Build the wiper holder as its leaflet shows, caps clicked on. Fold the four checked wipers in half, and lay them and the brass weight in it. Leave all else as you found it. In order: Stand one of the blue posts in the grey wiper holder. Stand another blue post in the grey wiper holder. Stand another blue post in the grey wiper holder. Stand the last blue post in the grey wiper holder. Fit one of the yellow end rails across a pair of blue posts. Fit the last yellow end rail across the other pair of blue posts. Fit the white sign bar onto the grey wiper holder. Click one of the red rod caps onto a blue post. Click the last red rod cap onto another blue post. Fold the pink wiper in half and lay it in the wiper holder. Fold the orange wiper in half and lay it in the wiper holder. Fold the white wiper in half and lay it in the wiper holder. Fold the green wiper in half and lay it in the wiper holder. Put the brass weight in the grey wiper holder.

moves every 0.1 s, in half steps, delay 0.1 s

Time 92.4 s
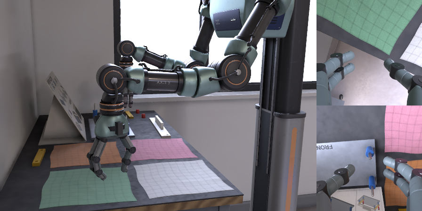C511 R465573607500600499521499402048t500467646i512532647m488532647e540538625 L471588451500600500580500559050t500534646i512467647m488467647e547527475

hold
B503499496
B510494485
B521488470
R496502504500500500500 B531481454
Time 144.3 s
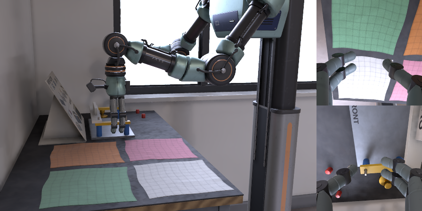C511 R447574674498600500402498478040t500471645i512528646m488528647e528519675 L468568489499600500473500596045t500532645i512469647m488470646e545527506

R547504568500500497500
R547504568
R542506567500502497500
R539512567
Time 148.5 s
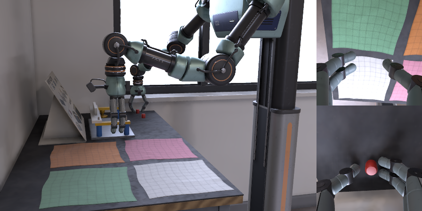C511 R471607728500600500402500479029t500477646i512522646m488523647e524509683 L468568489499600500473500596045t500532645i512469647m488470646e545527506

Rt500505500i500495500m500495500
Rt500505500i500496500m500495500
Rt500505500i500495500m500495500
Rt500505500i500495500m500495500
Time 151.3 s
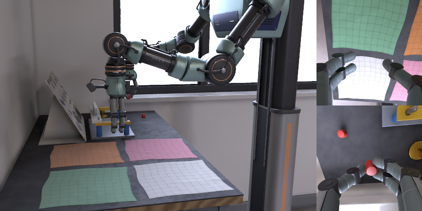C511 R458582707500600501402500479008t500488645i512513646m488512646e536508691 L468568489499600500473500596045t500532645i512469647m488470646e545527506

R459492434
R461496436
R464498441
R473498452
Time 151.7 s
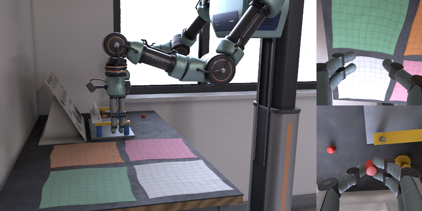C511 R450581694500600500402500479008t500488645i512513646m488512646e529512683 L468568489499600500473500596045t500532645i512469647m488470646e545527506

R481498464
R490498481
R498496493
hold
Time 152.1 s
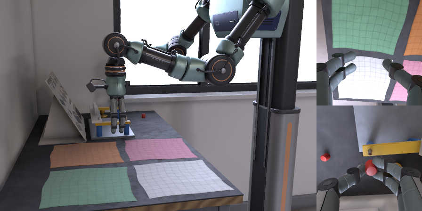C511 R446581688500600500402500479008t500488645i512513646m488512646e525515677 L468568489499600500473500596045t500532645i512469647m488470646e545527506

hold
hold
hold
R505498494499500501500
R506500490500500503500
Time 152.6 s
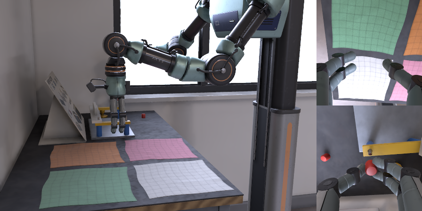C511 R446581688500600500402500479008t500488645i512513646m488512646e525515677 L468568489499600500473500596045t500532645i512469647m488470646e545527506

R507502483500500503500
R507502480499500504500
R507502483499500504500
R506500487
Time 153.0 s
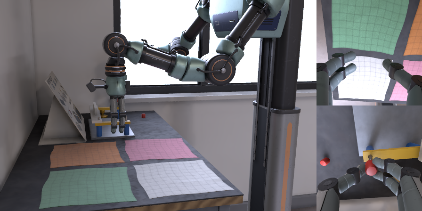C511 R447582685498600500402498479008t500488645i512513646m488512646e527516678 L468568489499600500473500596045t500532645i512469647m488470646e545527506

R505498491500500503500
hold
hold
hold
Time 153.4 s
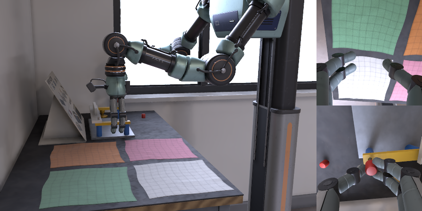C511 R447582684496600500402496479008t500488645i512513646m488512646e529517678 L468568489499600500473500596045t500532645i512469647m488470646e545527506

R501500499
R501502499
R503506497
R503506500
R503506500
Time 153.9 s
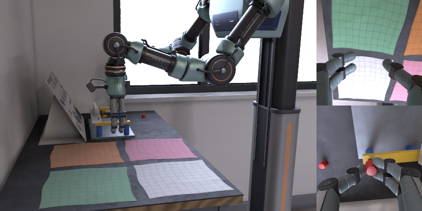C511 R447583684496600500402496479008t500488645i512513646m488512646e529517678 L468568489499600500473500596045t500532645i512469647m488470646e545527506

R503506500
R503506497
R501506499
R501506499
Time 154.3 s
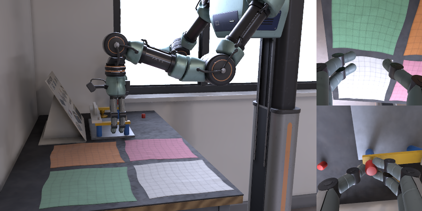C511 R447585684496600500402496479008t500488645i512513646m488512646e529518677 L468568489499600500473500596045t500532645i512469647m488470646e545527506

R503506500
R504506498
R504506498
R503506497
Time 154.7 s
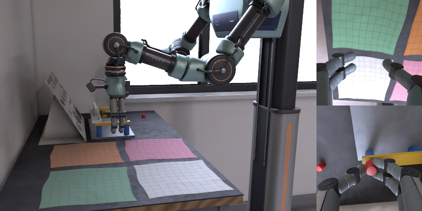C511 R447587684496600500402496479008t500488645i512513646m488512646e528518676 L468568489499600500473500596045t500532645i512469647m488470646e545527506

R501506499
R501508499i500480490
R501498499
hold
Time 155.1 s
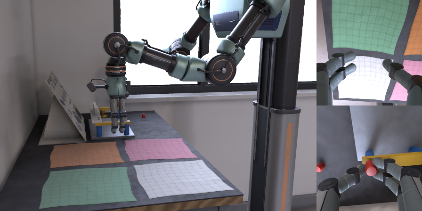C511 R447587684496600500402496479008t500488645i512513646m488512646e528518675 L469568489499600500473500596045t500532645i512469647m488470646e545527506

hold
hold
hold
hold
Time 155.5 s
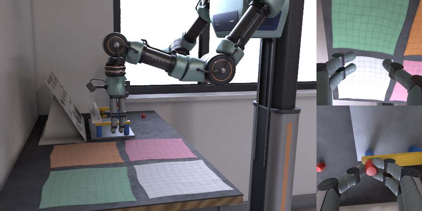C511 R447587684496600500402496479008t500488645i512513646m488512646e528518676 L468568489499600500473500596045t500532645i512469647m488470646e545527506

hold
R504502498t500527485i500477489m500478489
R504508498t500528484m500477489
R504512498i500476488
R504512498
R501512499
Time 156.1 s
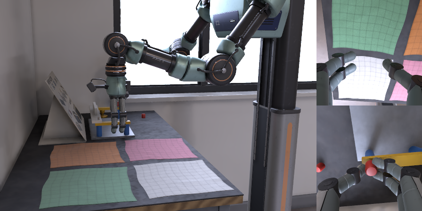C511 R447588684496600500402496479007t500488644i512513646m488512646e528518675 L469568489499600500473500596045t500532645i512469647m488470646e545527506

R501514499
R501516499
hold
Rt500529483i500477490
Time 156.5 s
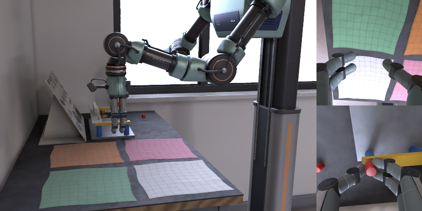C511 R447588684496600500402496479007t500488644i512513645m488511646e527518675 L469568489499600500474500596045t500532645i512469647m488470646e545527506

hold
R501518499
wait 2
R499502501500500500500
R500508500
R501514499499500499500
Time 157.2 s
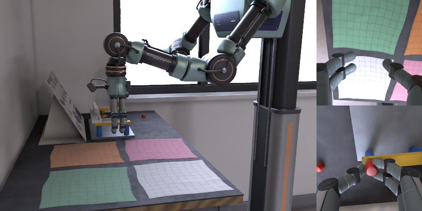C511 R447588684496600500402496479007t500488644i512513646m488511646e527518675 L468568489499600500473500596045t500532645i512469647m488470646e544527506

R501498501500500500500
R503498500
hold
R501500499
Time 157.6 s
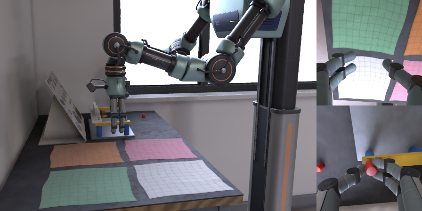C511 R447587684496600500402496479007t500488644i512513646m488512646e528518676 L468568489499600500473500596045t500532645i512469647m488470646e544527506

hold
hold
R501500499
R503498497
hold
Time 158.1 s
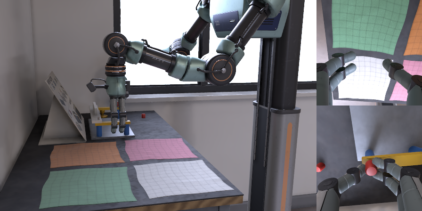C511 R447587684496600500402496479007t500488644i512513646m488512646e528518676 L468568489499600500473500596045t500532645i512469647m488470646e545527506

hold
R501496499
hold
hold
R503494497
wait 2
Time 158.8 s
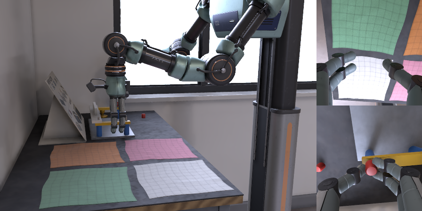C511 R447587684496600500402496479007t500488644i512513646m488512646e528518676 L468568489499600500473500596045t500532645i512469647m488470646e545527506

R503492497
hold
R503490497
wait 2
R504496498t500528483i500476488m500477488
hold
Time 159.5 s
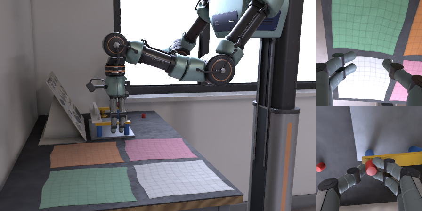C511 R447587684496600500402496479007t500488644i512513646m488512646e529518676 L468568489499600500473500596045t500532645i512469647m488470646e545527506

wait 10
Rt500523488i500480491m500481491
Rt500509496i500492497m500492497
Rt500499500i500501500m500501500
Rt500498500i500502500m500502500
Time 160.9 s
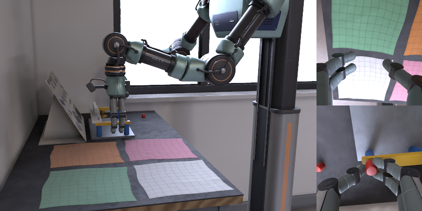C511 R447587684496600500402496479009t500487645i512514646m488512646e529518676 L468568489499600500473500596045t500532645i512469647m488470646e545527506

Rt500497500i500503500m500503500
Rt500497500i500503500m500503500
Rt500488501i500511500m500512500
R501498499i500513500m500514500
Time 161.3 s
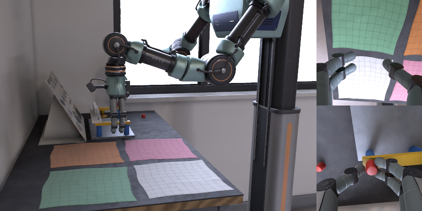C511 R447587684496600500402496479016t500484645i512518647m488516647e529518676 L468568489499600500473500596045t500532645i512469647m488470646e545527506

Ri500509500m500511500
Rt500496500i500503500m500504500
Rt500498500
Rm500499500
Rt500499500
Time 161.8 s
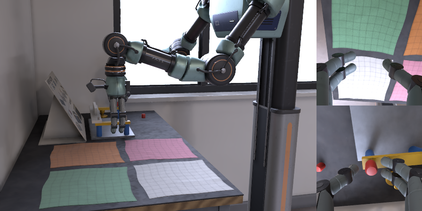C511 R447587684496600500402496479038t500472646i512527647m488527647e528518676 L468568489499600500473500596045t500532645i512469647m488470646e545527506

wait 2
R504480498t500499500i500501500m500501500
R504462498
R509450502
R517454507500500497500
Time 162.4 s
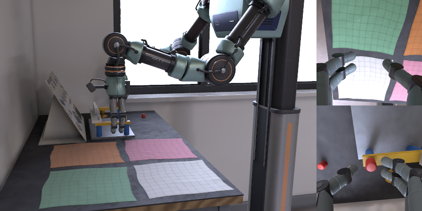C511 R447583684496600500402496479039t500472646i512528647m488528647e529518677 L468568489499600500473500596045t500532645i512469647m488470646e545527506

R538468518
R557486526500500497500
R570500533498500496500
R574504534498500496500
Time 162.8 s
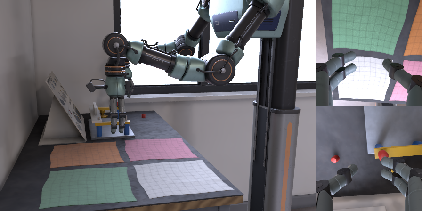C511 R455578688498600500402498479040t500471646i512528647m488528647e535513686 L468568489499600500473500596045t500532645i512469647m488470646e545527506

R573508533498500496500
R568516529500500497500
R561532528
R552544522
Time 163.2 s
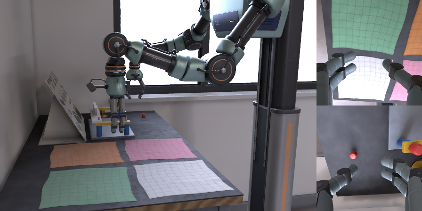C511 R469581694500600500402500479040t500471646i512528647m488528647e546504697 L468568489499600500473500596045t500532645i512469647m488470646e545527506

R545552519
R541550515
R533544511
R525530508
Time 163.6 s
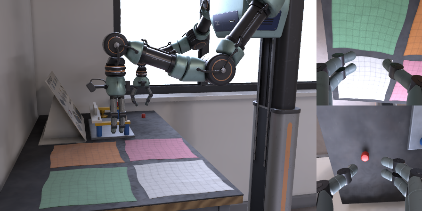C511 R478592698500600500402500479040t500471646i512528647m488528647e552503699 L468568489499600500473500596045t500532645i512469647m488470646e545527506

R514516505
R507504501501500499500
hold
hold
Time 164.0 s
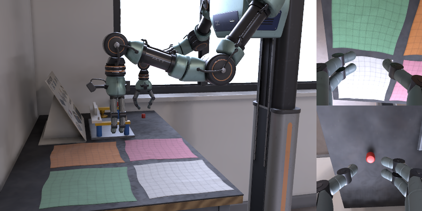C511 R480595699501600500402501479040t500471646i512528647m488528647e553505698 L468568489499600500473500596045t500532645i512469647m488470646e545527506

R504504498t500503500i500496500m500496500
R503514497t500507498i500495499m500495499
R503524497t500503500i500497500m500497500
R503530497t500507498i500494499m500494499
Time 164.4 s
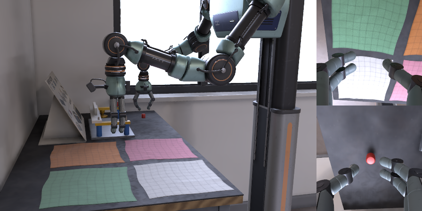C511 R480597699501600500402501479032t500475645i512525646m488525646e553506697 L468568489499600500473500596045t500532645i512469647m488470646e545527506

R503534497t500499500i500500501m500499500
R503534497500500503500t500498500
R503528497t500497501i500502500
R501518499
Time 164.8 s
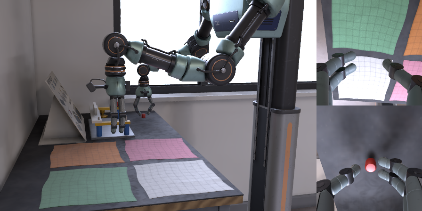C511 R480605699500600500402500479030t500476645i512524647m488523646e553512692 L468568489499600500473500596045t500532645i512469647m488470646e545527506

R501508499
R503502500
hold
hold
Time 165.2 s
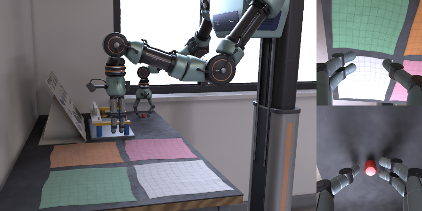C511 R480607699500600500402500479032t500475645i512524646m488523646e552514691 L468568489499600500473500596045t500532645i512469647m488470646e545527506

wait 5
Rt500504500i500496500m500496500
hold
Rt500504500i500496500m500496500
Rt500504500i500496500m500496500
Rt500504500i500496500m500496500
